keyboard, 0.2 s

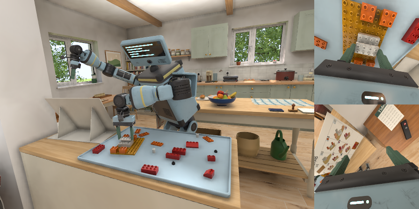R -647 19 1255, -22 97 -12, -50 -1 86, 110. L -190 351 836, 0 100 -1, -98 0 19, 63. Base. Camera 407, -1 21 98, 100 5 0

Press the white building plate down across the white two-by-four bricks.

L> f5 s2 x10
